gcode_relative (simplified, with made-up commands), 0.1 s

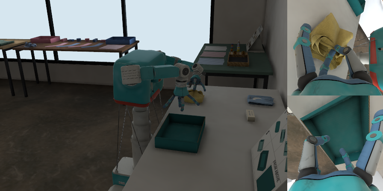R 375 -345 145, -1 -1 -100, 40 -91 0, 40, tips 0 -27 123, 96 0 108, 0 26 123, -93 0 111. L 351 203 57, 5 -86 -50, 4 -50 87, 0, tips 0 7 125, 75 0 122, 0 -6 122, -75 0 122. Base. Camera 699 -1791 781, -33 88 -35, 94 34 -4

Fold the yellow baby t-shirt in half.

T1 G91 G1 X0.0 Y0.0 Z0.0 A0.0 B0.0 C0.0 S40.0
T2 G91 G1 X0.2 Y0.5 Z0.4
T2 M100 (thumb) 0.0 11.0 6.0
T2 M100 (index) 5.4 0.0 -2.9
T2 M100 (middle) 0.0 -11.4 8.6
T2 M100 (ring) -5.6 0.0 -2.9
